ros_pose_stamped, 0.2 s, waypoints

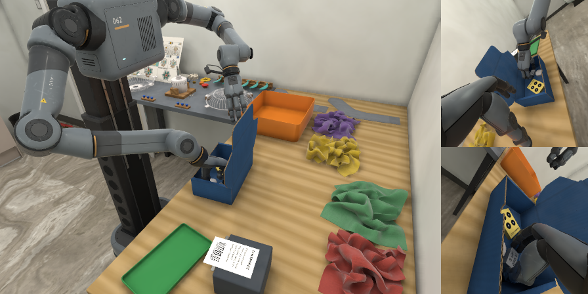R 469 -100 23, 22 -13 -97, 41 91 -3, 43, tips 17 17 124, 26 78 125, 6 76 125, -14 42 56. L 408 146 174, 14 1 -99, -55 83 -7, 93, tips 16 8 123, 29 -101 125, 6 -102 125, -17 -101 122. Base. Camera 828 -689 639, -42 72 -55, 88 48 -4
right_pose: {position: {x: 0.4687, y: -0.0997, z: 0.0230}, orientation: {x: 0.206, y: 0.970, z: -0.041, w: 0.122}}
right_gripper: {position: 0.0435}
right_thumb: {thumb_x: 0.0166, thumb_y: 0.0168, thumb_z: 0.1236}
right_index: {index_x: 0.0263, index_y: 0.0775, index_z: 0.1247}
right_middle: {middle_x: 0.0056, middle_y: 0.0760, middle_z: 0.1245}
right_ring: {ring_x: -0.0135, ring_y: 0.0424, ring_z: 0.0561}
left_pose: {position: {x: 0.4077, y: 0.1463, z: 0.1739}, orientation: {x: -0.289, y: 0.955, z: -0.015, w: 0.070}}
left_gripper: {position: 0.0931}
left_thumb: {thumb_x: 0.0163, thumb_y: 0.0081, thumb_z: 0.1233}
left_index: {index_x: 0.0286, index_y: -0.1014, index_z: 0.1247}
left_middle: {middle_x: 0.0056, middle_y: -0.1018, middle_z: 0.1247}
left_ring: {ring_x: -0.0175, ring_y: -0.1014, ring_z: 0.1215}
base: {forward: 0.0000, left: 0.0000, turn_left: 0.000}

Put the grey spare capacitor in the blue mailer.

right_pose: {position: {x: 0.4638, y: -0.1007, z: 0.0509}, orientation: {x: 0.206, y: 0.970, z: -0.042, w: 0.122}}
right_gripper: {position: 0.0434}
right_thumb: {thumb_x: 0.0167, thumb_y: 0.0169, thumb_z: 0.1236}
right_index: {index_x: 0.0260, index_y: 0.0783, index_z: 0.1252}
right_middle: {middle_x: 0.0056, middle_y: 0.0759, middle_z: 0.1245}
right_ring: {ring_x: -0.0134, ring_y: 0.0423, ring_z: 0.0562}
left_pose: {position: {x: 0.4080, y: 0.1461, z: 0.1737}, orientation: {x: -0.289, y: 0.955, z: -0.015, w: 0.069}}
left_gripper: {position: 0.0928}
left_thumb: {thumb_x: 0.0164, thumb_y: 0.0077, thumb_z: 0.1236}
left_index: {index_x: 0.0289, index_y: -0.1013, index_z: 0.1247}
left_middle: {middle_x: 0.0056, middle_y: -0.1020, middle_z: 0.1247}
left_ring: {ring_x: -0.0179, ring_y: -0.1015, ring_z: 0.1215}
